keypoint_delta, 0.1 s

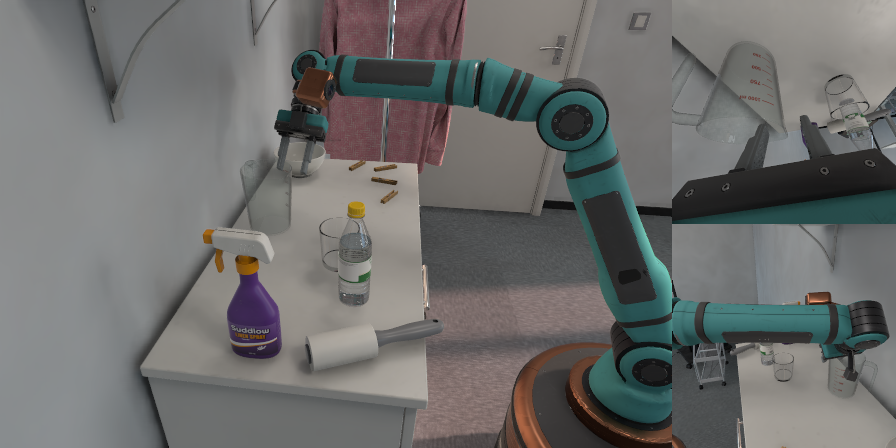R -97 398 933, -21 77 -60, 97 7 -24, 44. Camera 1413, 0 51 86, 100 0 0

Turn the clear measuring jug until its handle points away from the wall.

R497514489
